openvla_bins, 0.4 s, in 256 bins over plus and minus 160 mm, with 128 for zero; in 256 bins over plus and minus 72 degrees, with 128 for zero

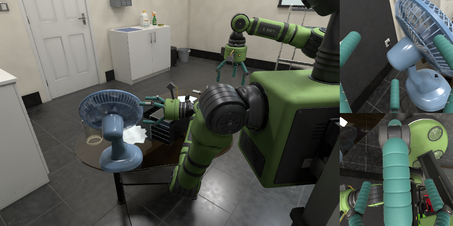R 259 -134 901, 0 88 48, 99 -5 9, 102. L -108 -20 848, -99 -5 10, 11 -71 69, 102. Camera 750, 0 -88 -48

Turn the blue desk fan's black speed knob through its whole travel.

128 153 142 128 128 128 255 128 153 142 128 128 128 255
